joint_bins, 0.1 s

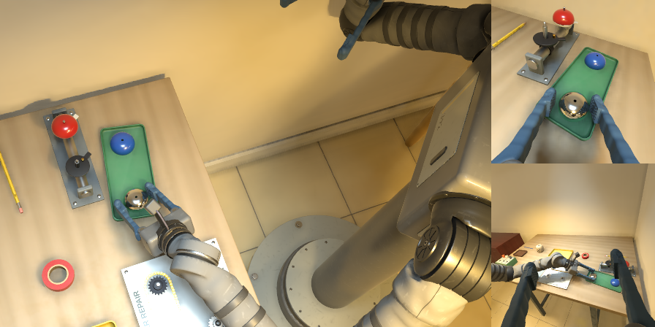R joints 44 13 -1 143 -144 120 -31, 398 -41 445, 37 90 -25, 93 -38 0, 124. L joints 7 38 -15 107 -144 54 -28, 592 241 24, 70 -44 -57, -54 -84 0, 59. Camera 395 689 1369, 1 -43 -91, -91 -38 17

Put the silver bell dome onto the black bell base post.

128 128 128 128 128 128 128 255 128 128 128 128 129 127 128 101
